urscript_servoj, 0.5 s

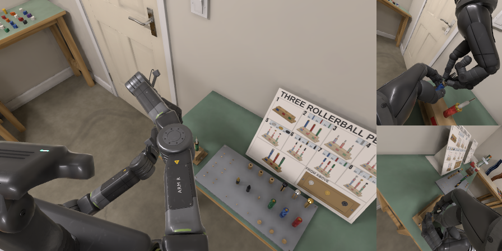R joints 93 -18 -94 30 67 -115 137, 565 6 102, 0 0 -100, -6 -100 0, 4, tips 14 36 125, 24 57 126, 6 53 125, -10 43 56, -22 41 51. L joints 21 7 -41 103 -38 -55 131, 563 7 59, 73 -61 -30, -64 -77 1, 10, tips 16 -34 124, 24 -59 126, 7 -60 125, -10 -43 56, -22 -42 51. Torso joints 243. Base. Camera 17 -259 868, 57 21 -79, 29 -96 -5
servoj([1.6150, -0.3178, -1.6381, 0.5271, 1.1734, -2.0067, 2.3923]) # right
rq_move(245) # right
set_thumb([0.014, 0.036, 0.125]) # right
set_index([0.024, 0.057, 0.126]) # right
set_middle([0.006, 0.053, 0.125]) # right
set_ring([-0.010, 0.043, 0.056]) # right
set_little([-0.022, 0.041, 0.051]) # right
servoj([0.3634, 0.1185, -0.7146, 1.7979, -0.6643, -0.9526, 2.2922]) # left
rq_move(229) # left
set_thumb([0.016, -0.034, 0.124]) # left
set_index([0.024, -0.059, 0.126]) # left
set_middle([0.007, -0.060, 0.125]) # left
set_ring([-0.010, -0.043, 0.056]) # left
set_little([-0.022, -0.042, 0.051]) # left
set_torso([0.243])
set_base([0.000, 0.000, 0.0000])

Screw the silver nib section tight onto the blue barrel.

servoj([1.6178, -0.2908, -1.6396, 0.5949, 1.1658, -2.0022, 2.3773]) # right
rq_move(237) # right
set_thumb([0.014, 0.035, 0.125]) # right
set_index([0.024, 0.059, 0.126]) # right
set_middle([0.006, 0.055, 0.125]) # right
set_ring([-0.011, 0.043, 0.056]) # right
set_little([-0.021, 0.041, 0.052]) # right
servoj([0.3621, 0.1188, -0.7149, 1.7996, -0.6647, -0.9534, 2.2926]) # left
rq_move(255) # left
set_thumb([0.016, -0.043, 0.121]) # left
set_index([0.023, -0.053, 0.123]) # left
set_middle([0.006, -0.051, 0.121]) # left
set_base([0.000, 0.000, -0.0001])
